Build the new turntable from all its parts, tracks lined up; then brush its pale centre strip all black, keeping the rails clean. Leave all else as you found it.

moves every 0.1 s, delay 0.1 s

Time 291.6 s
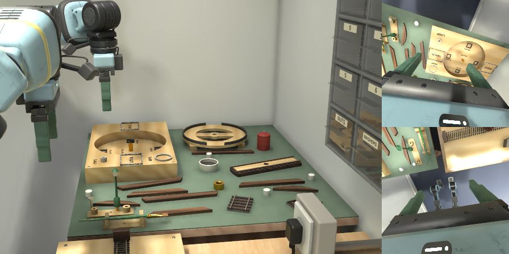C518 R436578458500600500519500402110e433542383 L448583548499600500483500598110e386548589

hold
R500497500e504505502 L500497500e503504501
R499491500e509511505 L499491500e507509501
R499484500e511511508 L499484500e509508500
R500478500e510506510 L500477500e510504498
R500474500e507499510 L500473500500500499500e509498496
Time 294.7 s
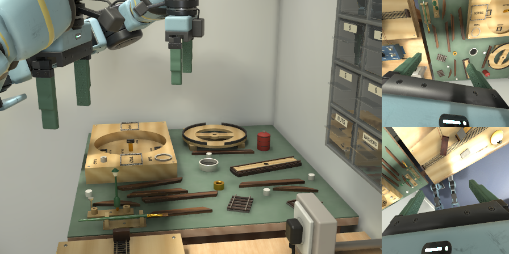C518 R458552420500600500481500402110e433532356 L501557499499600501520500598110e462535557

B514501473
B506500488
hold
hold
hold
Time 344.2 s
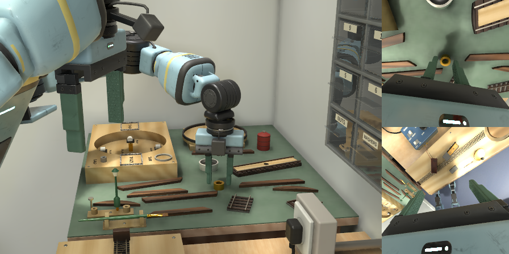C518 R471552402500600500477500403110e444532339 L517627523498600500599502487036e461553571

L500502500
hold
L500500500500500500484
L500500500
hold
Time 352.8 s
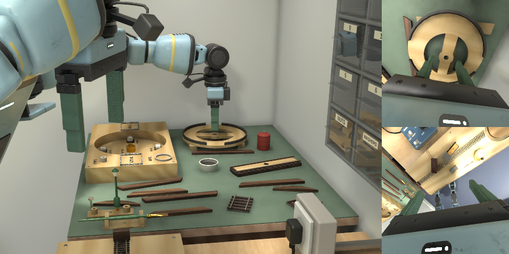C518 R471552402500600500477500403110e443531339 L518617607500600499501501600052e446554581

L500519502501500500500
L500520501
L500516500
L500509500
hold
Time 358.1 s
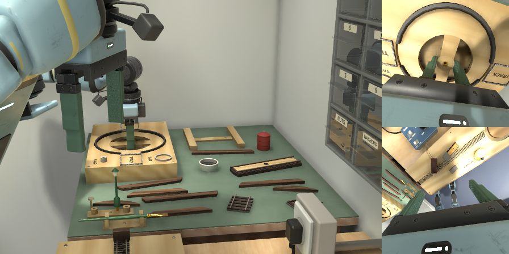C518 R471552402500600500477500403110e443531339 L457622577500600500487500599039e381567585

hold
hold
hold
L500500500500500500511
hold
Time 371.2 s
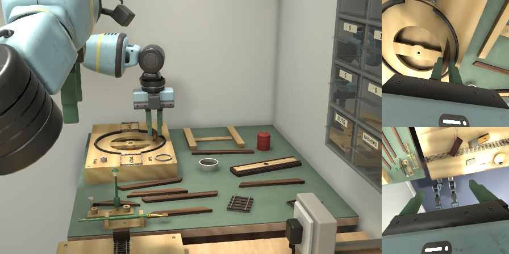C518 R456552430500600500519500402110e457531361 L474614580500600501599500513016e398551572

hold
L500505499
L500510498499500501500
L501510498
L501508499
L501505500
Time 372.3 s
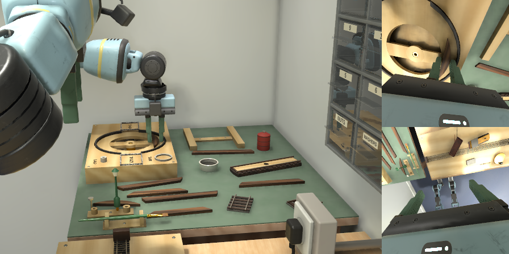C518 R456552430500600500519500402110e457531361 L475619579499600500599501513022e399553571

hold
L499495500
L499490497501502500500
L497489489503507500500
L495491480505513500500
L494494475506517500500
L494495473506518500500e496491502
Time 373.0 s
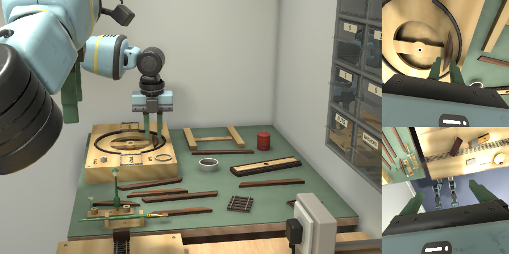C518 R456552430500600500519500402110e457531361 L473615574499600504600501503022e397551572

L493497472506518500500
L493498471506518499500
L494499472506518499500
L495499471506518498500
L494499471505518498500
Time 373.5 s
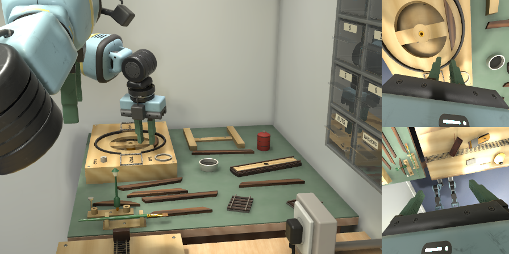C518 R456552430500600500519500402110e457531361 L470613558504599516594501466022e395548573

L494499471505518497500
L494499471505518497500
L495499471505518497500e502495499
L495499470505518496500
L495500470505518496500
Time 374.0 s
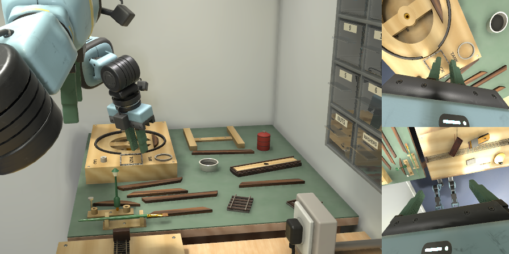C518 R456552430500600500519500402110e457531361 L467613543515596522579501439022e395546573

L495499470504518496500
L494500470504518495500
L494499469503518495500
L495499469503518495500
L496500469503518494500e506496497
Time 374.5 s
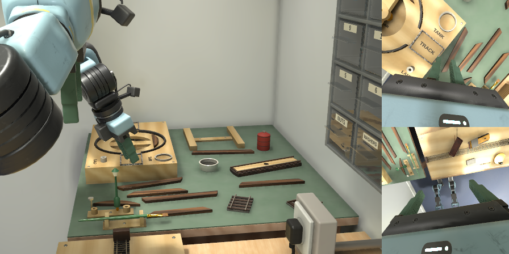C518 R456552430500600500519500402110e457531361 L464612527531592522554501416022e397546572

L495501470503518494500
L495503470502518494500
L495507471501518495500
L496511473501518494500
L497514476501518494500
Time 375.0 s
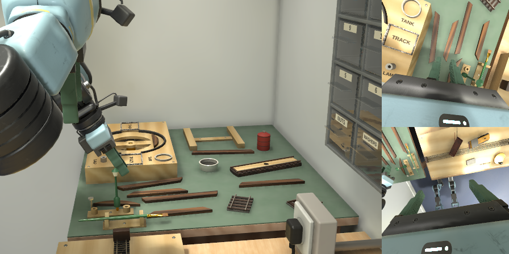C518 R456552430500600500519500402110e457531361 L462614510547587512523501403022e401547570

L497516482500515495500
L498515487500511496500
L499510493500506498500
L500506496500504499500
L500504499
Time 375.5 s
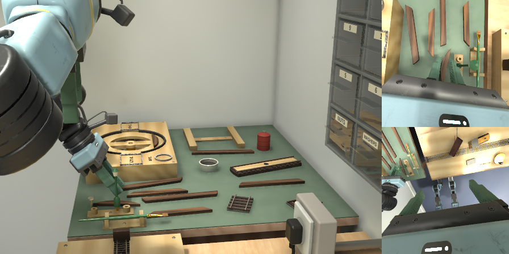C518 R456552430500600500519500402110e457531361 L461621501556583501499501400022e402552569

L500503500500501499500
hold
hold
hold
L497507500499499501500
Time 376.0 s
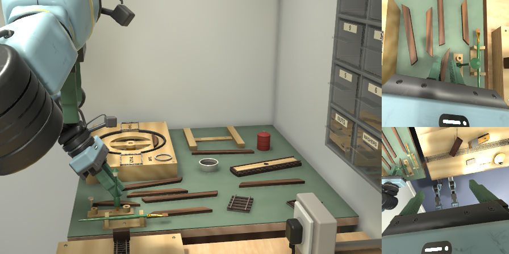C518 R456552430500600500519500402110e457531361 L461622501557582499497501400022e402553569

L494513501
L496514501499500501500
L499511501
L500507501
hold
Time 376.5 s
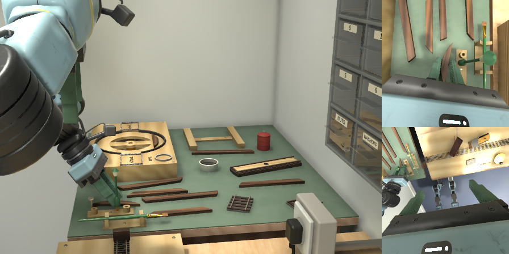C518 R456552430500600500519500402110e457531361 L459628501556583498497500400022e401556570

hold
L500500500500500500490
hold
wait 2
L500499500
L500497500500500500495
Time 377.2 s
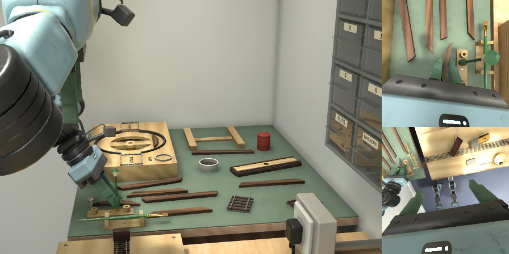C518 R456552430500600500519500402110e457531361 L459628501556583498497500400016e401556570

L500493500
L500492500
L500492500
L500495500
hold
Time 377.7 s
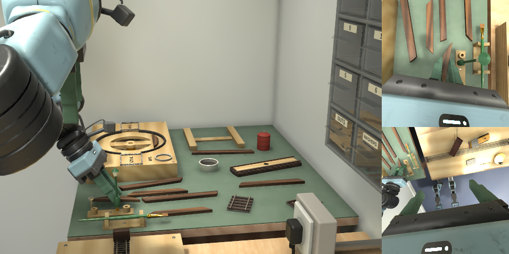C518 R456552430500600500519500402110e457531361 L459625501556583498497500400016e401555570

hold
L499495503500496500500
L499489507500491500500
L498483514500486500500e499488500
L496481519500483500500e496489502
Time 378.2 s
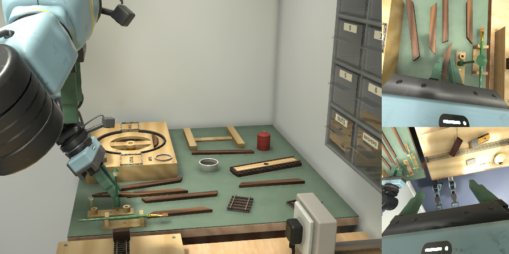C518 R456552430500600500519500402110e457531361 L459622503556583502504500400016e401554570

L495482523500481500500e494492503
L495485525500481500500
L495488528500480500500
L494491530500480501500
L493494531500481501500
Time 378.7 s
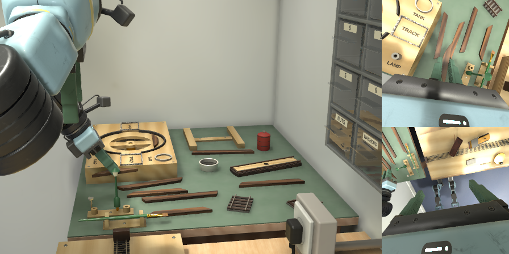C518 R456552430500600500519500402110e457531361 L456613515552583521538500407016e397549572

L492496532500481500500
L492497533500481500500
L493497533500481500500e487498506
L492497532500481500500e488496505
L492497532500481500500
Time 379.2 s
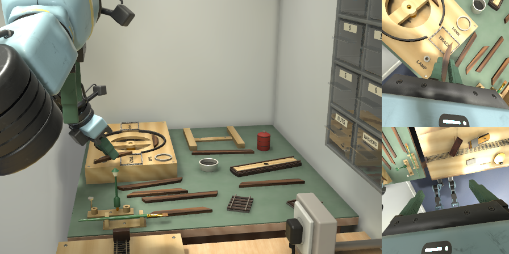C518 R456552430500600500519500402110e457531361 L452611533541583537568500426016e389549576

L492498532500481500500
L492497532500481500500
L491497532500480500500
L491497532500481500500
L491497532501481500500
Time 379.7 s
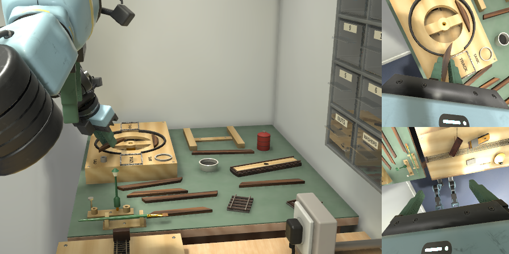C518 R456552430500600500519500402110e457532361 L447609552523583550591500459016e381550579

L491498531501481500500
L492500530500481500500
L492502529500481500500
L492505528500481500500e496500501
L492507525500483500500e497498501
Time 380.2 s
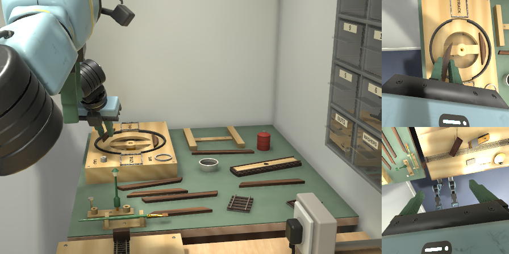C518 R456552430500600500519500402110e457532361 L442609567506583555600500490016e377551581

L494508518500487500500e499501500
L497508511500491500500
L499506506500495500500
L499504502500498500500
L499502501500499500500
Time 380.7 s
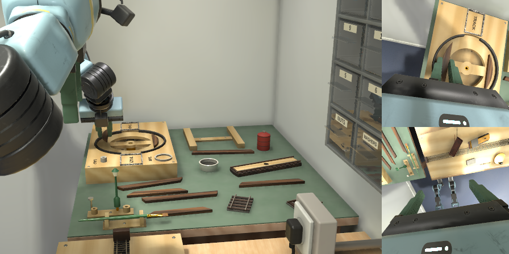C518 R456552430500600500519500402110e457532361 L439613576493583555599500512016e376551581

L500501501
hold
hold
hold
L501505498500500501500
L501510498501499502500
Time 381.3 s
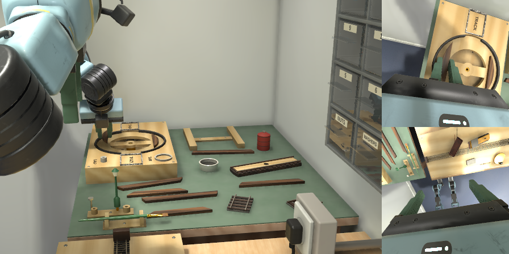C518 R456552430500600500519500402110e457532361 L439613576493583555599500513016e376552581

L501510499
L500508500
L499505500
L499502500500500500510
L500501500500500500506
